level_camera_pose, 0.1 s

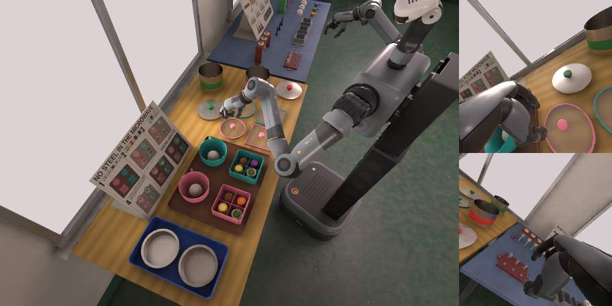R 566 790 1338, -22 97 10, -89 -25 37, 26, tips 17 17 123, 26 76 125, 6 43 74, -13 41 66. L 4 895 819, -1 100 -2, 100 0 -7, 38, tips 17 -20 124, 26 -74 124, 6 -74 125, -13 -40 67. Base. Camera 1026, -1 83 56, 100 1 0
R642698585478597510411475537026t500500500i500500500m500500500r500500500 L501724455499600498600500493038t500500500i500500500m500500500r500500500 B500500500

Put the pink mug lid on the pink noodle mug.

R642698584477597510411475537026 L502731459500600500600500490038i500501500r500501500
